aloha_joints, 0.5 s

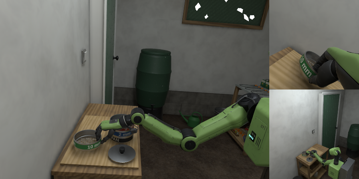R joints 49 -3 71 -60 -2, 775 -122 62, 38 2 -92, 92 6 38, 0, tips 15 41 125, 21 57 126, 3 53 127, -13 59 121. Torso joints 548. Base. Camera 622 657 622, 1 -94 -34, -100 -3 7
[0.847, -0.050, 1.240, -1.051, -0.043, 0.00, 0.015, 0.041, 0.125, 0.021, 0.057, 0.126, 0.003, 0.053, 0.127, -0.013, 0.059, 0.121, 0.548, 0.000, 0.000, 0.000]

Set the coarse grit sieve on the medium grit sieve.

[0.904, -0.027, 1.468, -1.303, -0.025, 0.00, 0.017, 0.058, 0.118, 0.020, 0.046, 0.122, 0.004, 0.045, 0.123, -0.013, 0.059, 0.121, 0.548, 0.000, 0.000, 0.000]
